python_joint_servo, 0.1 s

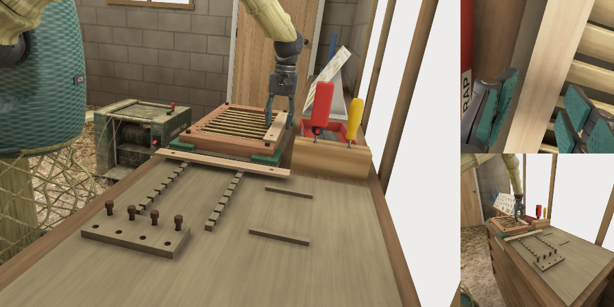R joints 128 1 33 85 -33 -53 -36, 807 47 69, 0 0 -100, -98 21 0, 50. Torso joints 523. Base. Camera 693 -976 344, -3 93 -36, 100 6 7
arm.servo_j([2.234, 0.014, 0.570, 1.489, -0.570, -0.922, -0.621])
arm.gripper.move(0.050)
torso.move(0.523)
base.move(0.000, 0.000, 0.000)

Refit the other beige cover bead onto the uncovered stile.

arm.servo_j([2.261, 0.037, 0.581, 1.508, -0.575, -0.941, -0.659])
arm.gripper.move(0.055)
